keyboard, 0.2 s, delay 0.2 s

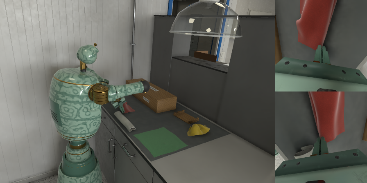R -90 723 1479, 36 91 19, 80 -41 44, 2. L -192 723 1672, 37 91 21, -79 43 -45, 2. Base. Camera 1644, 2 34 94, 100 -5 0

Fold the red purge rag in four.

R> a6 w1 k1 j2 x1 L> a5 f1 k1 j2 x2
